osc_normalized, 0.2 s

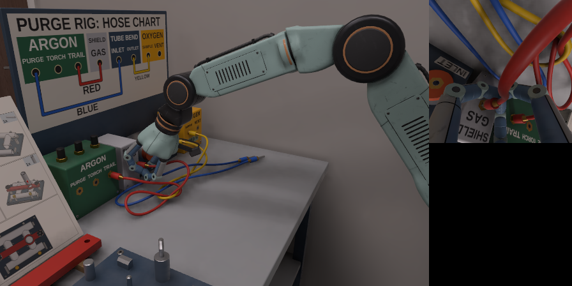R 646 61 47, 48 7 -87, -14 99 0, 0, tips 0 -9 130, 2 -1 130, -7 4 130. Base. Camera 142 628 419, 44 -82 -36, -88 -48 2

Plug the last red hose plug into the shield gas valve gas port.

[0.036, -0.003, 0.003, 0.006, -0.112, 0.000, 0.74, 0.000, 0.008, 0.012, -0.010, -0.002, -0.003, 0.006, -0.001, -0.002, 0.000, 0.000, 0.000]
